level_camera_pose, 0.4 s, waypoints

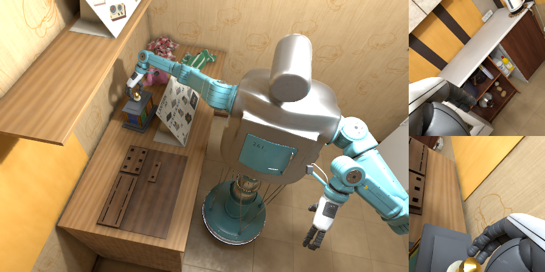R -314 1067 1025, 0 100 0, -77 0 -64, 33, tips 15 22 124, 24 71 125, 6 71 125. L 383 798 233, 0 100 0, 33 0 94, 96, tips 15 12 123, 21 -106 124, 4 -106 125. Base. Camera 1271, 5 82 58, 100 -7 0
R421767506500600500423500436033t500500500i500500500m500500500 L596700308500600500533500594096t500500500i500500500m500500500 B500500500

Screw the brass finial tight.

R421767506500600500423500436025t500501500i500492500m500495500
